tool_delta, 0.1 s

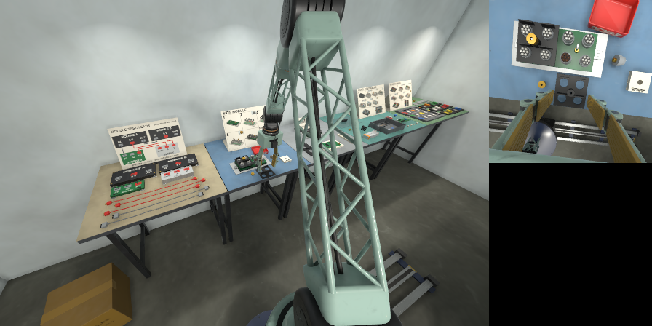R 141 681 837, 0 100 1, 91 0 41, 91. Camera 1594, 0 62 79, 100 0 0

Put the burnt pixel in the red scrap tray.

R517495461500499500460
